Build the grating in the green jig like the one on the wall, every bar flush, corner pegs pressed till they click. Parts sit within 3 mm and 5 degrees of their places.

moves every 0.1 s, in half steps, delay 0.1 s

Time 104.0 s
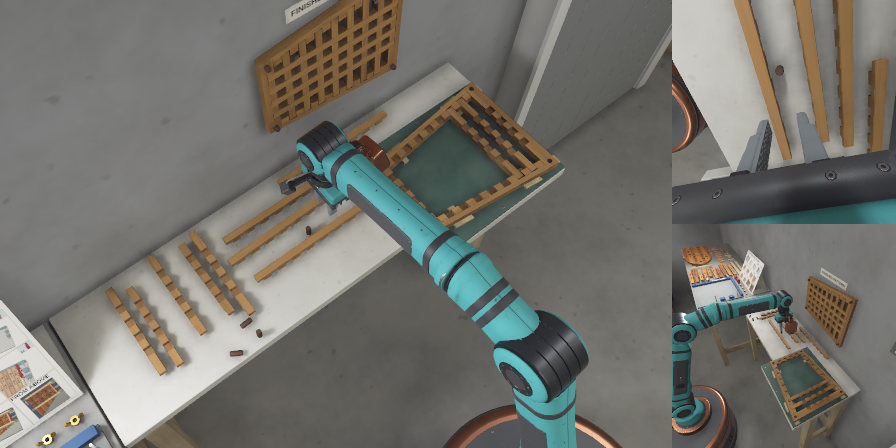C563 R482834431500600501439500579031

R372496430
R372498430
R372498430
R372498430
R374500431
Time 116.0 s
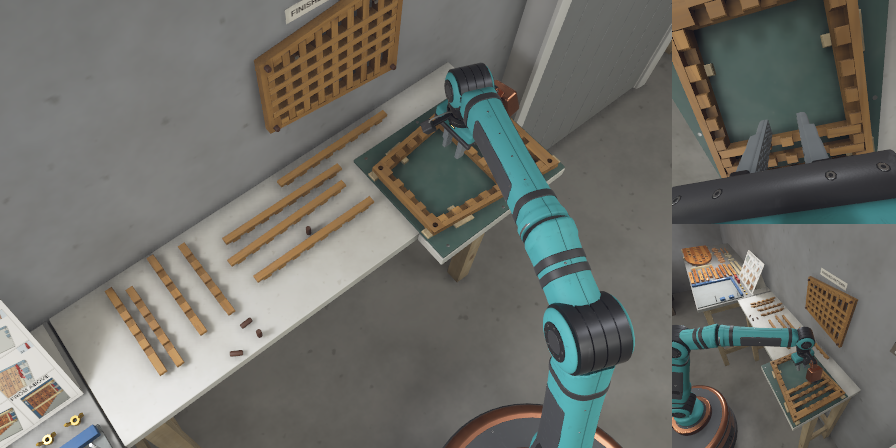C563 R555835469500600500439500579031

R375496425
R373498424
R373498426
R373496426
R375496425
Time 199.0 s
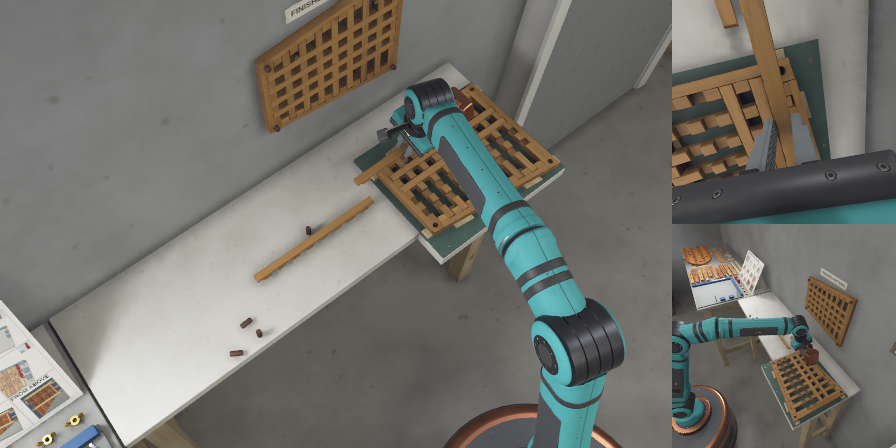C563 R538834471488598515440481577018

R636512478493502493500
R619522481
R597534483495502495500
R563540489
R536540492497500495500
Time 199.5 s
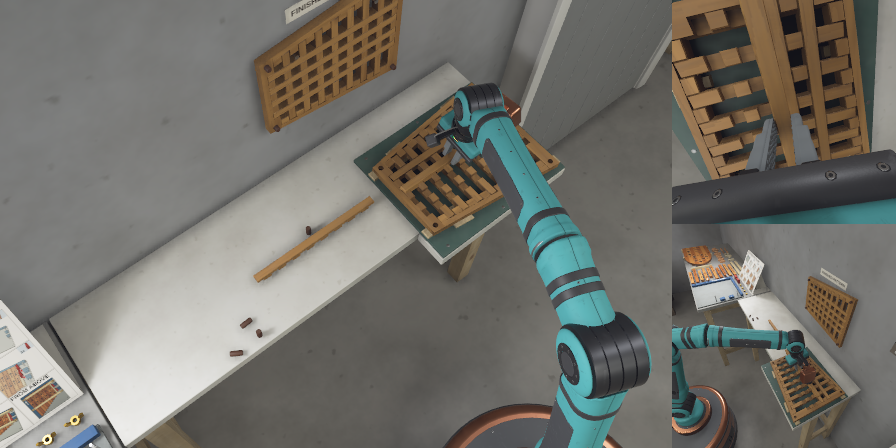C563 R563839467491599511440486579018

R515528495
hold
hold
hold
hold
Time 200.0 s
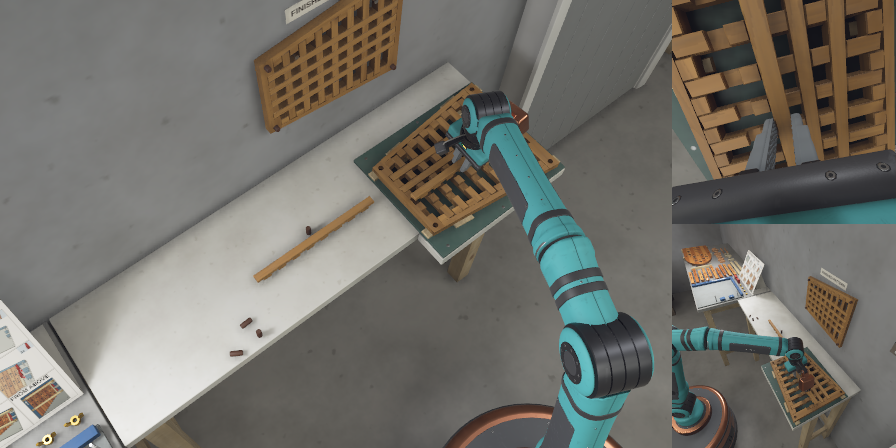C563 R566844467493599510439488579018

R500502498506500503500
R503508496509500508500
R503514496509500508500
R501516496507500507500
R498514498
R499512496
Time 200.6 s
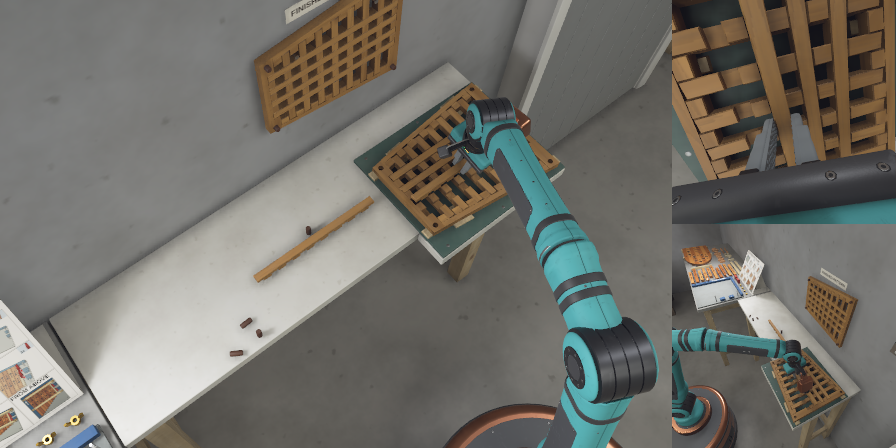C563 R566846467489598514440482578018

R501506494500500498500
R503502492497500495500
R503502494490500490500
R503504496480500484500
R500508498479500484500
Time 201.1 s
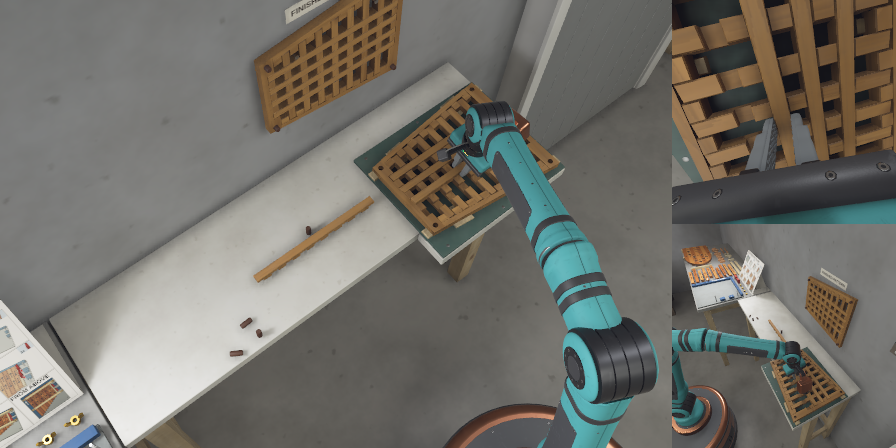C563 R566848466491599512440485578018

R500512498480500486500
R500512498488500490500
R500508498493500495500
R500502498
hold
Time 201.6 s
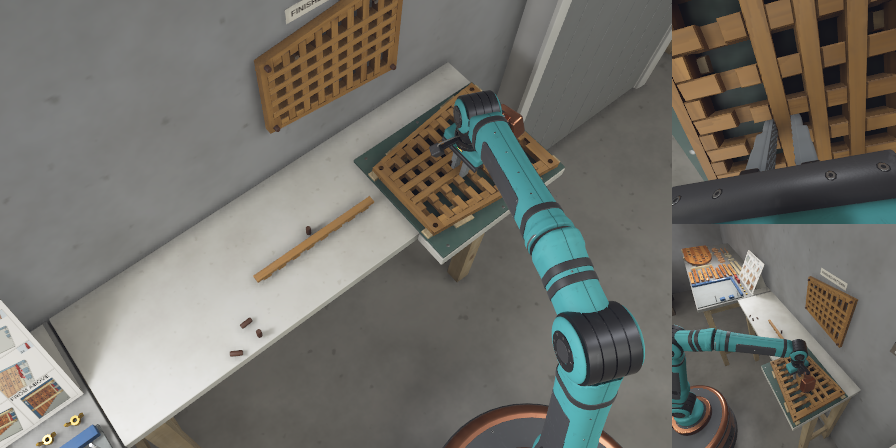C563 R566850467499600501439498579018

hold
R500502498500500500510
R500502498500500500507
hold
hold
hold
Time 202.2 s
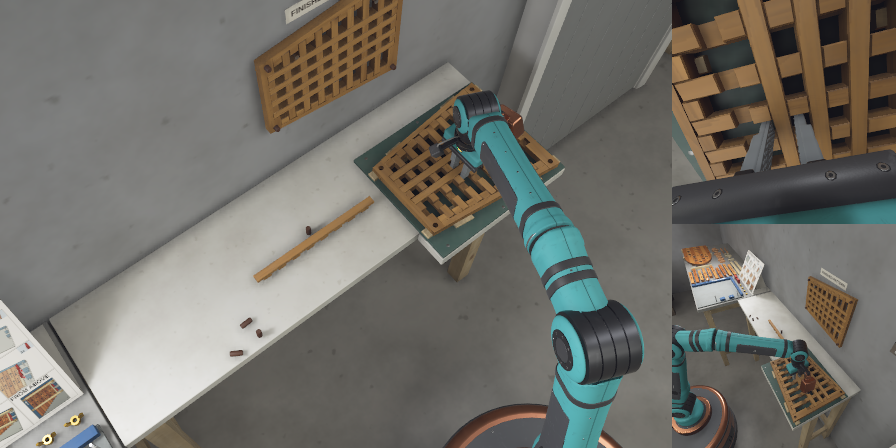C563 R566850467499600501439499579025

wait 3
R500488498
R500470498
R495448495
R486428489
R460424476500500500505
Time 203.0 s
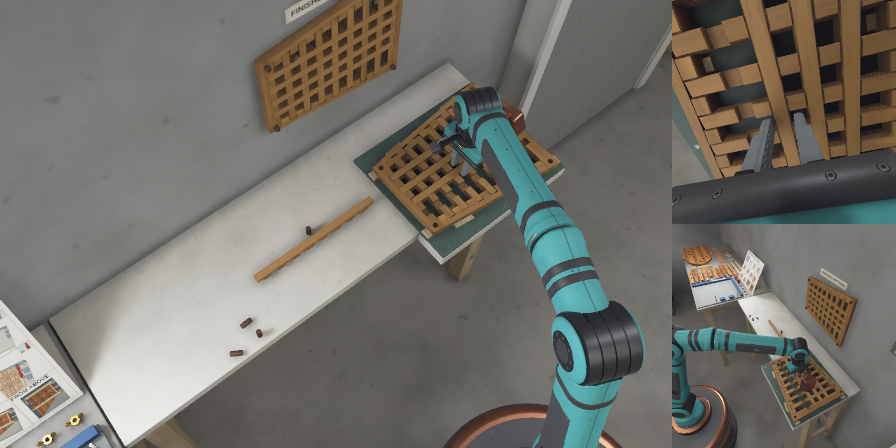C563 R565844466499600501439499579025

R428430461
R400450447
R381468440
R373484436
R372492434
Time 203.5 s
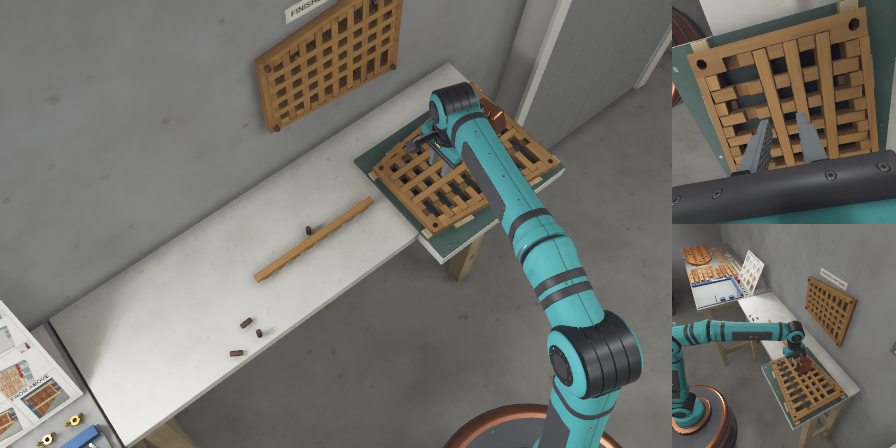C563 R546835457500600501439499579030

R370496434
R370496434
R370498434
R370498434
R370498434498500500500
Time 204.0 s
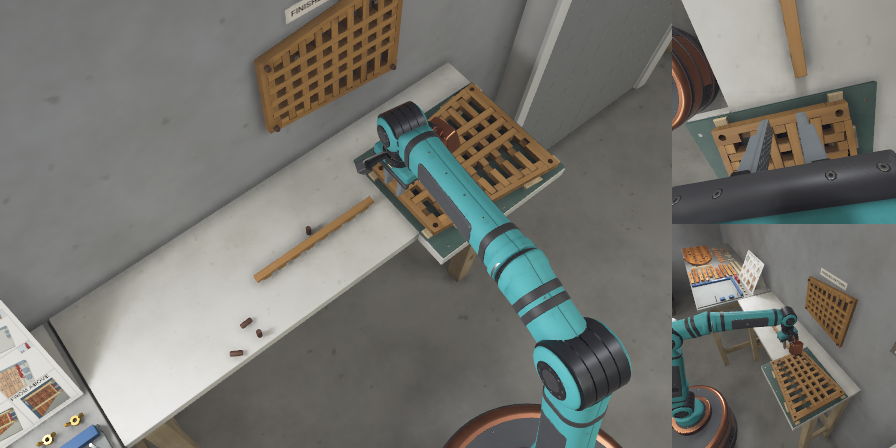C563 R520835444500600501439499579030

R370498434
R372500434
R373504436
R385512441
R399520449
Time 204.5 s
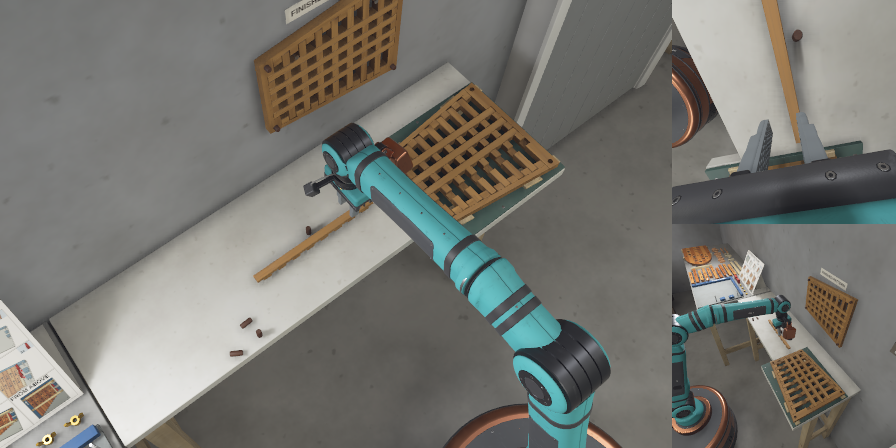C563 R494835431501600501439500579030

R426530460
R454536475
R476532486
hold
hold
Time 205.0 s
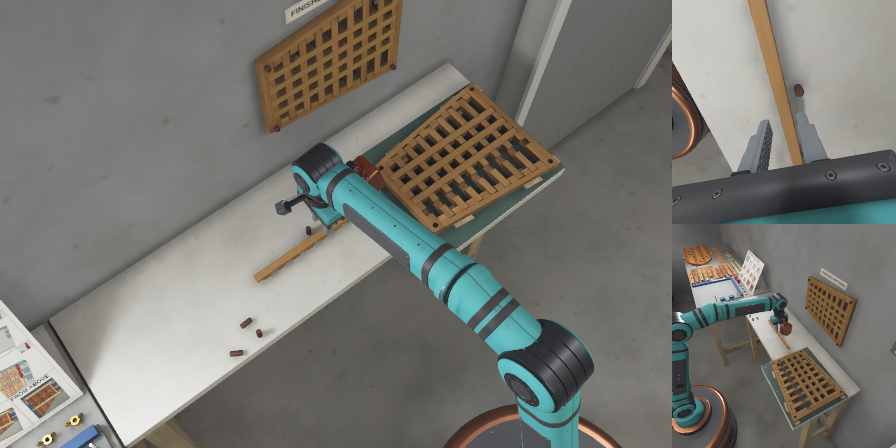C563 R484842426500600500439500579030

R500500498
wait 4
R502498500
hold
hold
R502496498
hold
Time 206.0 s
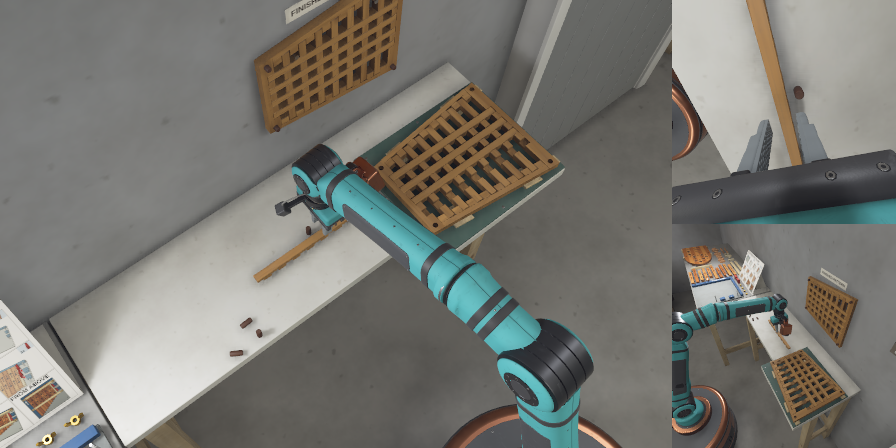C563 R484842426500600500439500579030

hold
R502512498
R500528498
R500544498
R500550498
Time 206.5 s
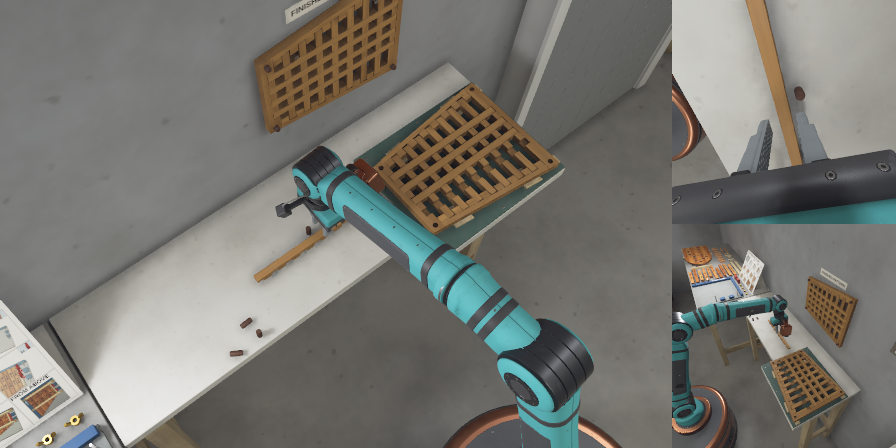C563 R484846426500600500439500579030

R500546498
R503536496
R502522498
hold
hold
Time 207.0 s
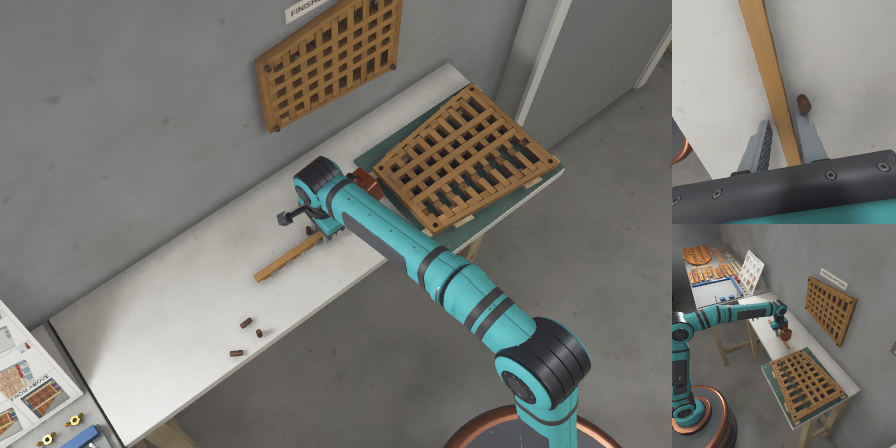C563 R484853426500600500439500579030

R500498498500500500470
hold
R500498498
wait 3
R500478498
R502458498
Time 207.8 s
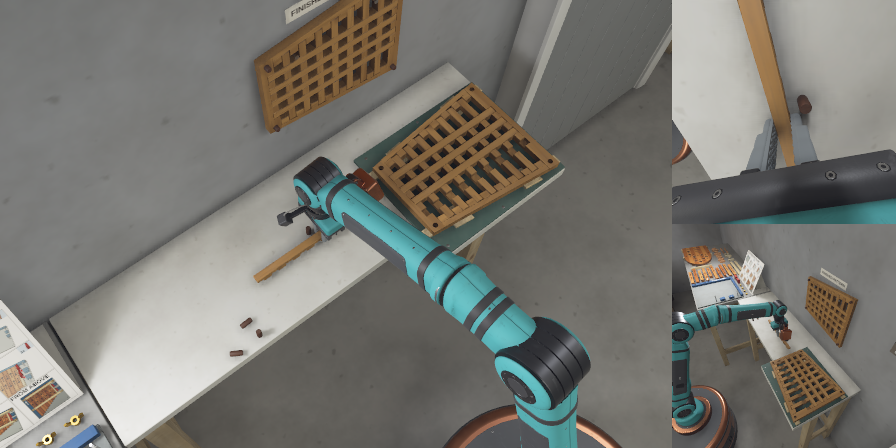C563 R484853426500600500439500579017

R510430502
R521414506502500502500
R553414520
R585424534504500503500
R616448545504500503500
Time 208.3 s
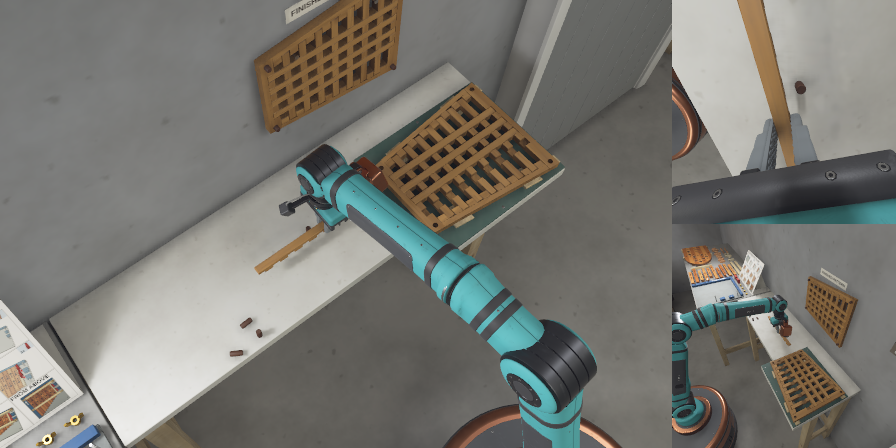C563 R489839428499600501439499579017

R629468550504500503500
R637484553504500503500
R639494553504500501500
R639496553506500501500
R639498553
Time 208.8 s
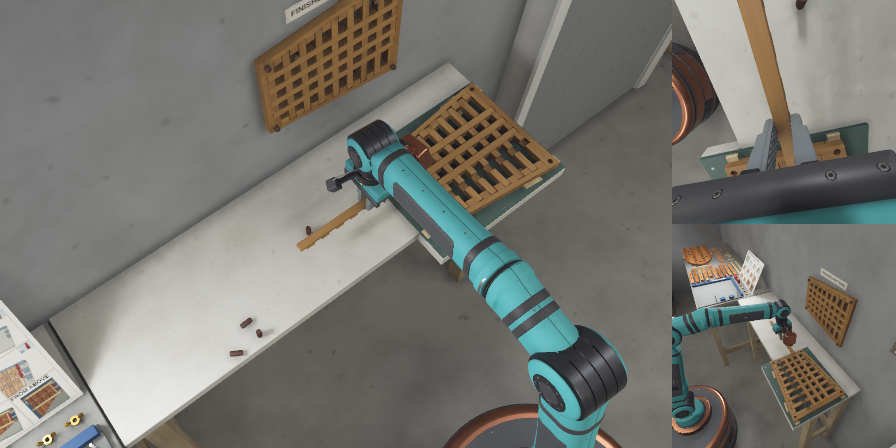C563 R515834438497600503439496579017

R639498553506500501500
R639496553
R641498554506500503500
R639498553
R639498553504500503500
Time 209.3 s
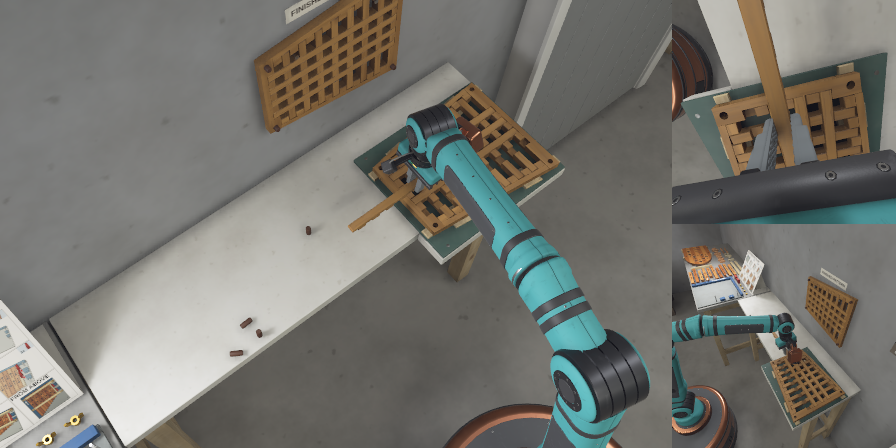C563 R543834450495600506439492579017

R639500553504502501500
R635504551506502501500
R629512550
R612524543504500501500
R591538535504500501500
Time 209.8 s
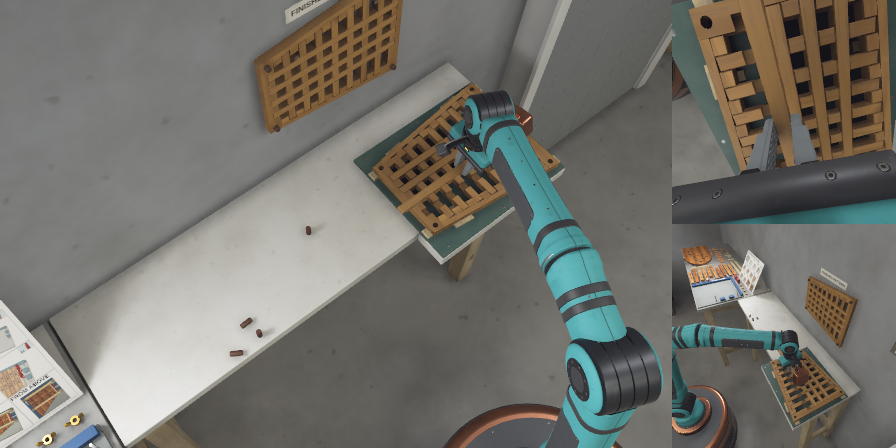C563 R570836461493599508440489579017

R559544523
R533542510
R514528502
R504514499
hold
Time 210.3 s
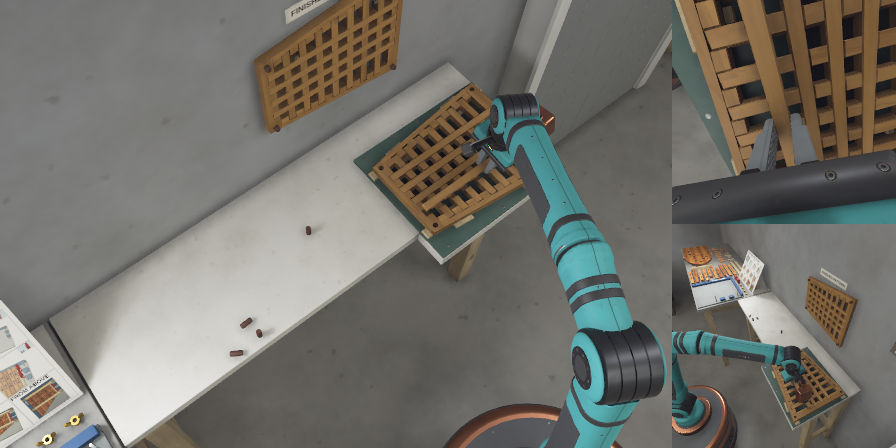C563 R580844465493599510440488579017

hold
hold
hold
hold
hold
R498496498
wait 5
R495480493
R486462487
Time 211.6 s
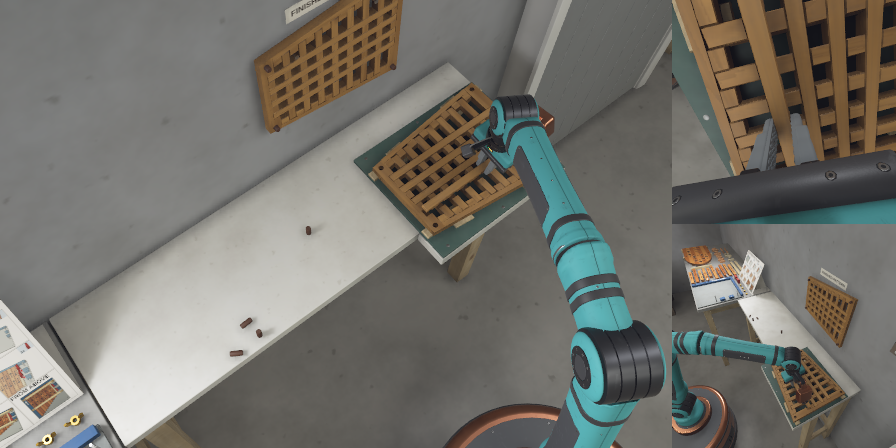C563 R580844465493599510440488579017

R466448476498500500500
R444446461
R416456446496500497500
R396468433
R383482426496500497500
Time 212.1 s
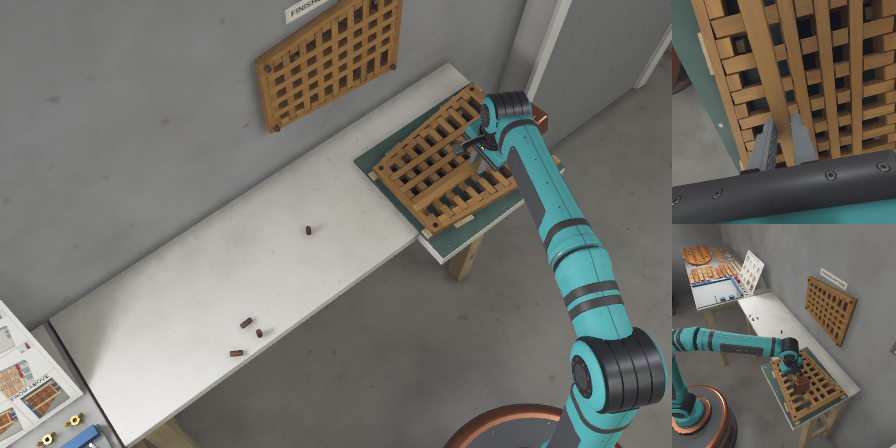C563 R570836459494599508440489579017

R378490421
R376494421496500499500
R374496420496498499500
R374498420494498499500
R375498418
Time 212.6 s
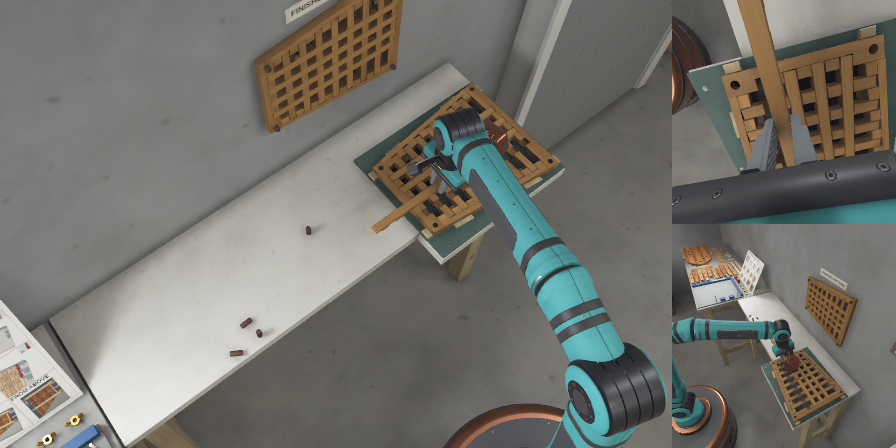C563 R545834444496600507439492579017

R375498418496500497500
R375496418496500497500
R374496420496500497500
R374500420494500499500
R374508420
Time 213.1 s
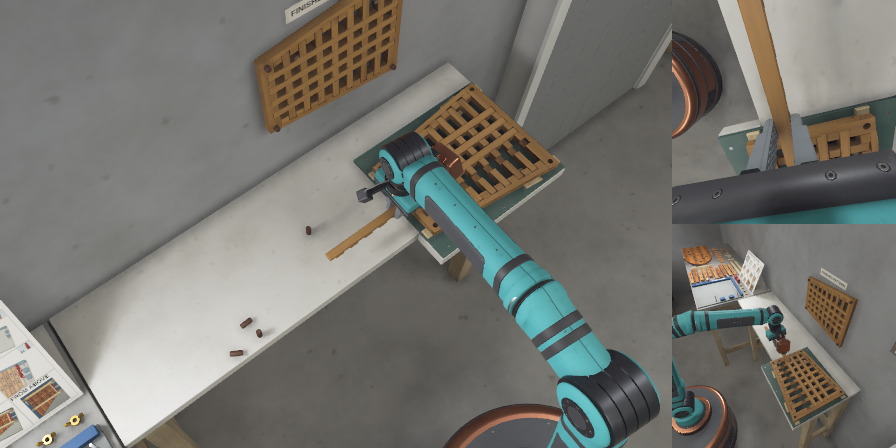C563 R520834428498600504439495579017

R378518423496500499500
R390540431496500499500
R407560441496500499500
R434576458496500499500
R460576472496500499500
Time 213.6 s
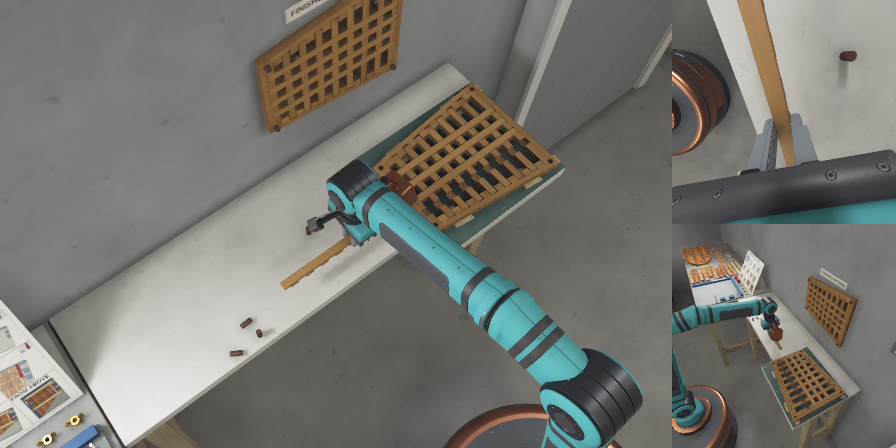C563 R497841413499600502439498579017

R482564487
R493548493498500500513
R498528498
R500514498
hold
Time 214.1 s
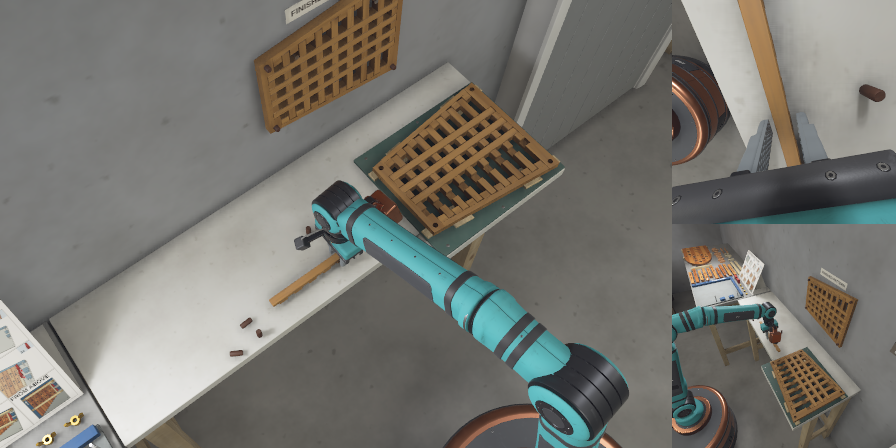C563 R494853411500600500439500579030

R502496500
R500484500
R500470500
R500454498
R502446498
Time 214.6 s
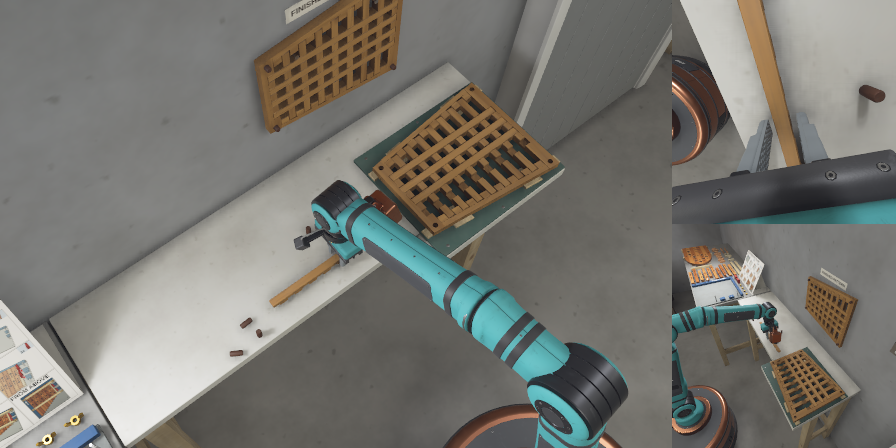C563 R493851411500600500439500579030

R502448498
R502456498
R500472498
R500484498
hold
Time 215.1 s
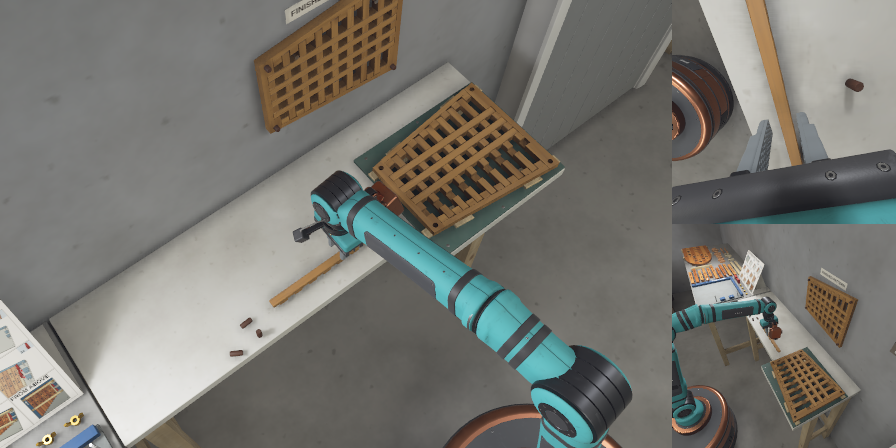C563 R494842411500600500439500579030

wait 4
R502498498
hold
R504498501
hold
hold
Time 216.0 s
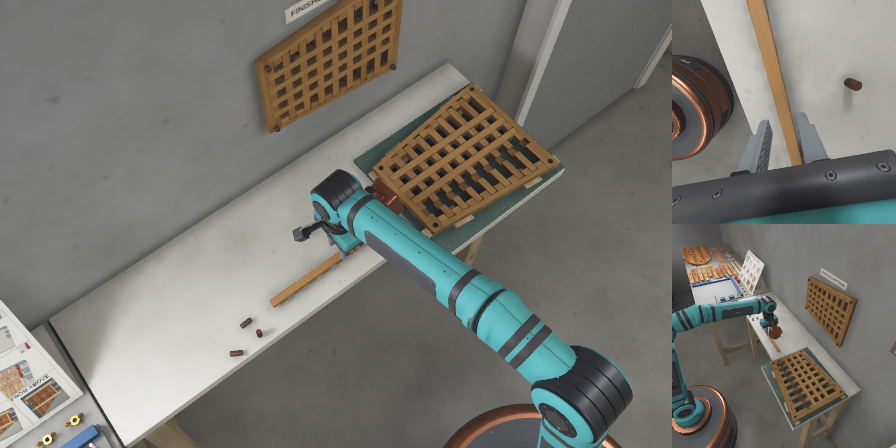C563 R494842411500600500439500579030

R500498498
hold
hold
R501498496
hold
R501498496
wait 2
R500512498
R500528498
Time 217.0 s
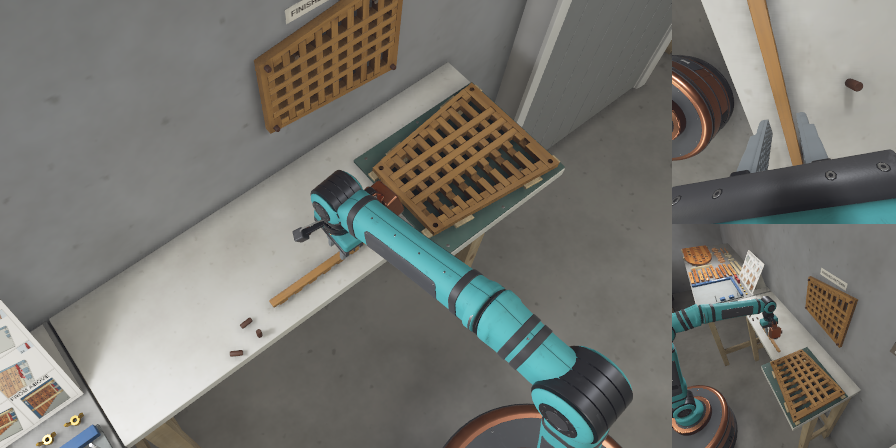C563 R494842411500600500439500579030

R500544498
R500550498
R500546498
R502536498
R502522498
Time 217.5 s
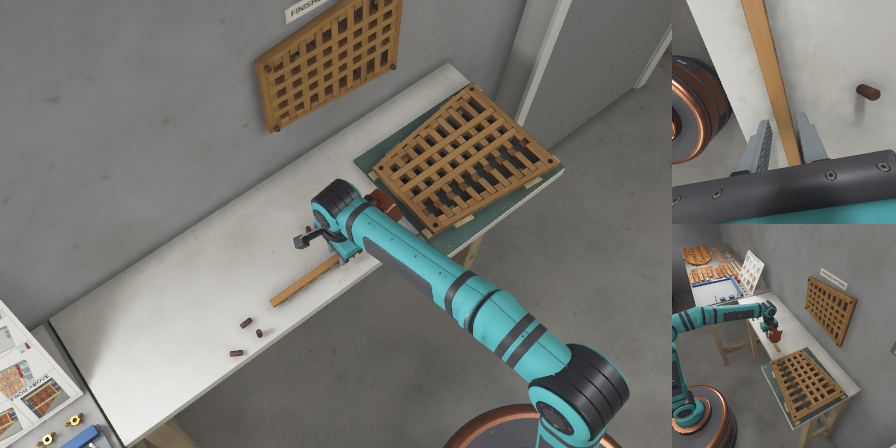C563 R493852411500600500439500579030

hold
hold
R500498498500500500470
hold
R500498498
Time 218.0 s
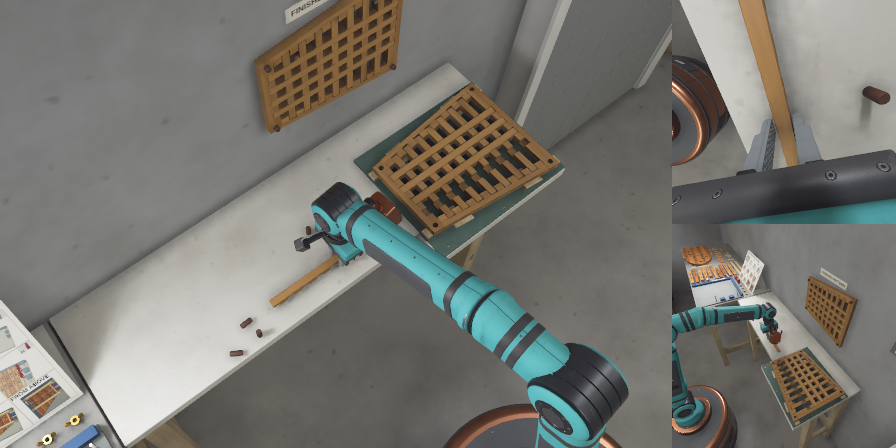C563 R493853411500600500439500579017

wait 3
R502480498
R502460500
R508432503502500500500
R519414509502500502500
R548414527504500503500
